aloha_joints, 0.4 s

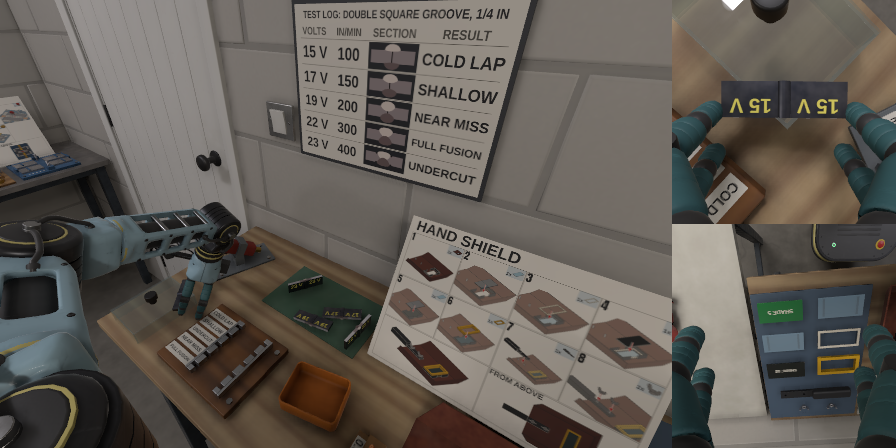R joints 45 126 -24 130 -54 93 109, 274 -386 1115, 0 0 -100, 0 100 0, 112, tips 19 -66 131, 19 66 131, -19 66 131, -19 -66 131. L joints 91 87 -113 77 -107 81 43, 325 662 859, -26 34 -90, 68 73 7, 87, tips 19 51 131, 19 -52 131, -19 -56 130, -19 50 131. Torso joints 690. Base. Head 40 33. Camera 119 57 1411, 64 54 -54, 64 -77 0
[1.587, 1.521, -1.975, 1.351, -1.874, 1.419, 0.747, 0.78, 0.019, 0.051, 0.131, 0.019, -0.052, 0.131, -0.019, -0.056, 0.130, -0.019, 0.050, 0.131, 0.784, 2.205, -0.421, 2.263, -0.944, 1.620, 1.904, 1.00, 0.019, -0.066, 0.131, 0.019, 0.066, 0.131, -0.019, 0.066, 0.131, -0.019, -0.066, 0.131, 0.690, 0.000, 0.000, 0.000, 0.697, 0.576]

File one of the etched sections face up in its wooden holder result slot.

[1.584, 1.523, -1.978, 1.356, -1.882, 1.407, 0.762, 0.62, 0.019, 0.039, 0.131, 0.019, -0.035, 0.131, -0.019, -0.035, 0.131, -0.019, 0.033, 0.131, 0.781, 2.204, -0.417, 2.262, -0.943, 1.622, 1.906, 1.00, 0.019, -0.066, 0.131, 0.019, 0.066, 0.131, -0.019, 0.066, 0.131, -0.019, -0.066, 0.131, 0.689, 0.000, 0.000, 0.000, 0.697, 0.576]
